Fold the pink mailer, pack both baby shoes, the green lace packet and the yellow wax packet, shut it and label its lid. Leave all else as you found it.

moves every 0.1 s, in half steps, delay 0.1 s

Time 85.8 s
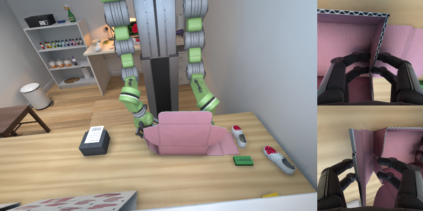C540 R486650374523597498597477495030t518477630i518523631m482523630r482476631e455605449 L547666371500600499600500497000t519510630i518494630m482493629r482508630e548607449

R534480499
R510476499
R480462502500498494500 L500506506
R453448505499498487500e480496502 L498504504t500495498i500506497m500508497r500490496
R423452504500500479500t500501500e467502508 L498502504
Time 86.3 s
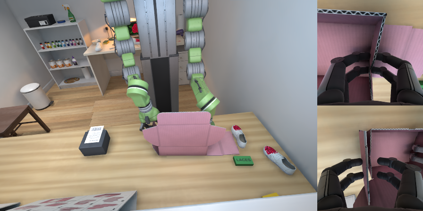C540 R487641374523597498597477495029t518478630i518523631m482523630r482477630e455603447 L547666371500600500600500497000t519509630i518494630m482493630r482508630e548607449

R399468507500500470500t501500501 L497500505
R386494508499500466500r500499500
R383518508498500464500t500499500r500499500
R386536508499500463500
R393546507499500463500t500503500i500497500m500497500r500503500 L500502503
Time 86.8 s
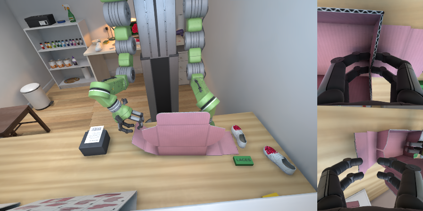C540 R460641376551586497586449496030t518477630i518523631m482523630r482477630e444605451 L547666371500600500600500497000t519509630i518494630m482493630r482508631e548607449

R423570507499500469500t500502499i500497499m500497499r500503499
R456590505499500474500t500506497i500491496m500491496r500509496
R484592503500500482500t500503500i500496500m500496500r500504500
R499576501498500489500i500497501m500497501r500503501
R506544500499500496500t500501502
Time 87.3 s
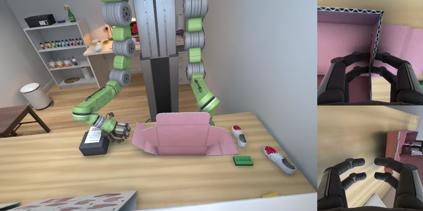C540 R449660376569572497572431497019t518482630i518517630m482517630r482483629e438607448 L547666371500600500600500497000t519509630i518494630m482493630r482508631e548607449

R504516502t500501500i500496499m500496499r500504499
Rt500507496i500488494m500488494r500512494 Lm500508495r500490494
Rt500501500i500498500m500499500r500501500
Ri500504502m500503502r500497502
hold
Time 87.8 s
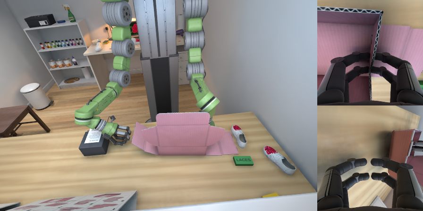C540 R449663376569572497572431496011t518485630i518512629m482512629r482487629e438607448 L547666371500600500600500497000t519509630i518494630m482493630r482508631e548607449

L500502503499500501500
L500502503496500501500
L500502503493500501500
L500502503492500500500
L500502503493500501500
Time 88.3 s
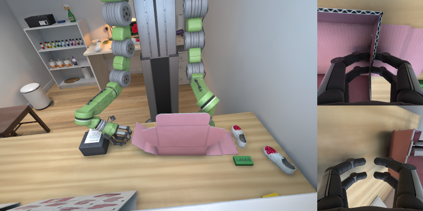C540 R449663376569572497572431496016t518484630i518516630m482515630r482485630e438607448 L547666371500600496600500497000t519509630i518494630m482493630r482508631e548608451

hold
hold
R534502502500502500500
R566504502499502499500t500498500i500502500m500503500r500497500
R581502503499502496500t500497500i500503500m500504500
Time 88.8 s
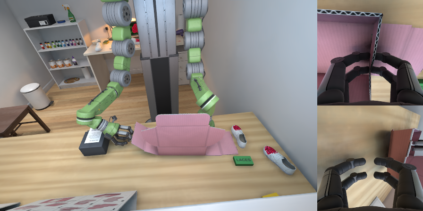C540 R456663376569572496572431496017t518484630i518516630m482516630r482484630e440608450 L547666371500600494600500497000t519509630i518494630m482493630r482508631e548608452

R575494500499500493500t500498500i500502500m500503500 L501502504
R570484497499500490500t500496500i500505500m500505500r500495500
R564476496499500490500i500504500
R558472499499500493500
R555470499m500502500
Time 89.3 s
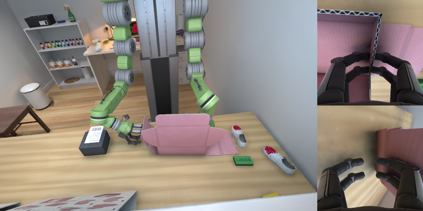C540 R473659376574567496567426496027t518479630i518521630m482521630r482478630e445609453 L547666371500600494600500497000t519509630i518494630m482493630r482508631e548608452

R555470499500500503500
R555472499501500507500m500502501
R552476499501500513500
R550482498500500518500
R544490498500500524500
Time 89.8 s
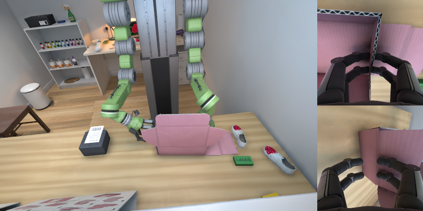C540 R487653375568574496573432496028t518478630i518522630m482522631r482478630e448609455 L547666371499600494600500497000t519509630i518494630m482493630r482508631e548608452

R534498499503500530500
R524506500502500536500
R517512501502500538500i500502502
R513518502504500540500i500503503m500503503 Lm500508496
R510522502504500540500
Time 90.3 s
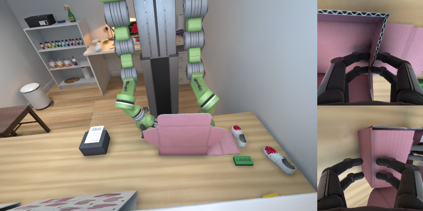C540 R491654374543590497590457495025t518478630i518520628m482520628r482478630e453607452 L547666371500600494600500497000t519509630i518494631m482493630r482508631e548608452

R507526502504500540500i500504504m500504504
R503530503504500540500i500505504m500504504
R497528503504500540500i500503503
R496530504504500537500 Li500507495r500489493
R496532504503500530500
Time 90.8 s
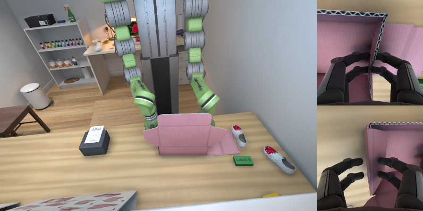C540 R492660374511599499599489494031t518478630i518525632m482526632r482478630e459605447 L547666371499600494600500497000t519509630i518494630m482493630r482507631e548608452

R496528504502500523500i500498500m500498500
R496518504501500516500m500497499
R497508503i500497499m500496499
Ri500497499
Rt500502500i500498499m500498499r500502500
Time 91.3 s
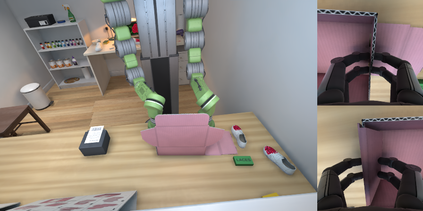C540 R491664375500600500600500494030t518478630i518524632m482524632r482478630e461605446 L547666371499600494600500497000t519509630i518494630m482493630r482507630e548608452

Rt500504500r500505500
Ri500499499m500499499
Rt500503500m500499499r500505500
Rt500497500r500505500
Rt500500499i500494497m500494497r500503498
Rt500506496i500485493m500485493r500511494
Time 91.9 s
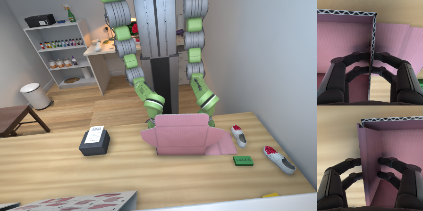C540 R491664375500600500600500494028t518481630i518524631m482524631r482483631e461605446 L547666371499600494600500497000t519509630i518494630m482493630r482507630e548608452

Rt500512493i500478488m500478488r500519488
Rt500512494i500480489m500480489r500520488
Rt500510495i500483491m500483491
hold
Rt500507496i500488493m500487493
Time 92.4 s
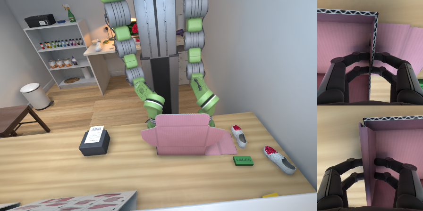C540 R491664375500600500600500494008t518488627i518512626m482512626r482489628e461605446 L547666371499600494600500497000t519509630i518494630m482493630r482507630e548608452

Rt500504498i500491496m500491496r500514492
hold
hold
Rm500491495r500514491
R503498500499500499500t500503499i500494497m500494497r500510494
R503496500494500500500t500501499i500498499m500498499r500503498
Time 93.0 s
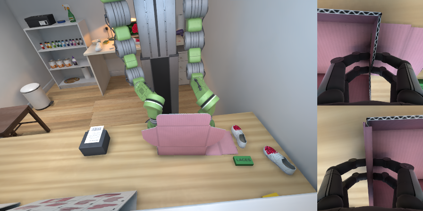C540 R491664375500600500600500494006t518489627i518511627m482511627r482489628e461605446 L547666371499600494600500497000t519509630i518494630m482493630r482507630e548608452

R501494501489500499500t500499500i500501500m500501500r500499500
R501488501477502502500
R500486503464504502500t500499500i500501500
R500482506449504503500
R498478507438504502500
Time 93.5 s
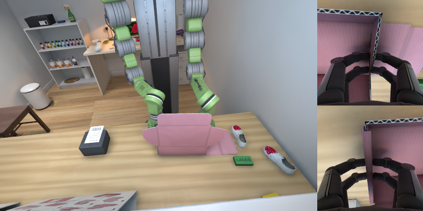C540 R491662374499598481600500492009t518487627i518512627m482513627r482488628e457609458 L547666371499600494600501497000t519509630i518494630m482493630r482507630e548608452

R498474507429504502500
R498472507426506502500
R498474510425506500500
R500476508432506499500t500498504i500501504m500504504r500500503
R501486507450502499500i500499504m500504504r500502503
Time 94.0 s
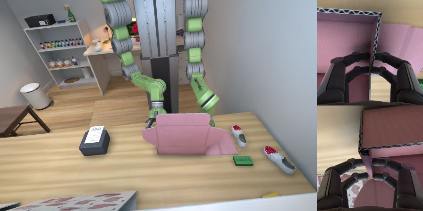C540 R490655374495570428599495489009t518487627i518512627m482512627r482488628e444612480 L547666371499600494600501497000t519509630i518494630m482493630r482507630e548608452

R501492504467500500500
R501498504482500500500i500496501r500504501
Ri500495500r500505500
R499500501497500500500i500495500r500505500
Ri500495500r500504500
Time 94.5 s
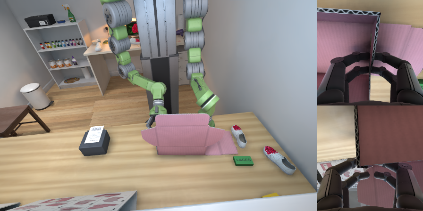C540 R491652374495553416599493489008t518484631i518509631m482516631r482492631e441612483 L547666371499600494600500497000t519509630i518494630m482493630r482507630e548608452

R499502501t500507496i500492495m500491496r500507495
R500502500503500500500t500513492i500485488m500483490r500514489
R499502501506500500500t500516490i500480484m500479487r500518485
R499502501507500499500m500484490r500514489
R500506500513500499500t500516491i500479484m500484490r500516489
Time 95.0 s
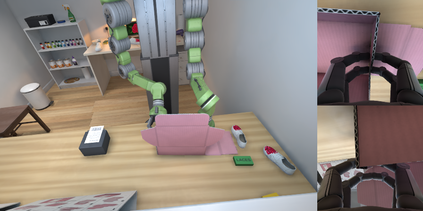C540 R491653374495555417599493489005t518486630i518507630m482510627r482498627e441612482 L547666371499600494600500497000t519509630i518494630m482493630r482507630e548608452

R499512499517500498500
R499520499523500498500
R499526499527500497500
R499532499528500499500
R499536499527502500500
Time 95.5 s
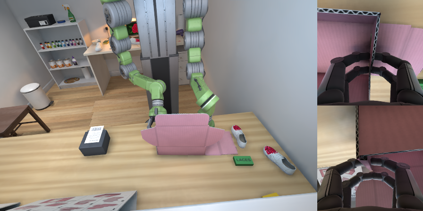C540 R491654374497569428599493489005t518486630i518507630m482510628r482499627e445612479 L547666371499600494600500497000t519509630i518494630m482493630r482507630e548608452

R497536500524502500500
R497536500523502498500
R497538500520502498500
R497540500518500500500
R497540503514500501500t500516490i500479486m500484493r500515492
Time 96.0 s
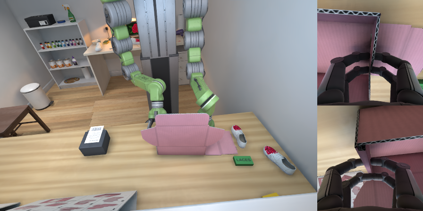C540 R491656374497580440599494487005t518486631i518507629m482510625r482498625e449612473 L547666372499600494600500497000t519509630i518494630m482493630r482507630e548608452

R497540503511502501500
R497538503511502501500
R497536503
R497526503503500500500
R497516503497500500500
